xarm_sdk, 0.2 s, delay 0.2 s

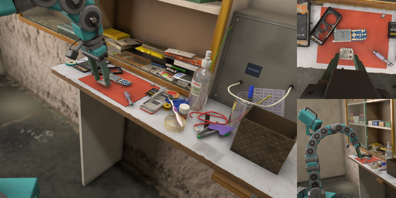R 369 307 29, 21 20 -96, 71 -71 0, 42. Camera 409 -440 415, 14 84 -52, 99 -10 11
arm.set_servo_cartesian([368.8, 306.6, 29.1, 179.9, -16.9, 44.9])
arm.set_gripper_position(450)

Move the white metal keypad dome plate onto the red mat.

arm.set_servo_cartesian([364.5, 306.5, 24.0, 180.2, -16.6, 44.3])
arm.set_gripper_position(411)
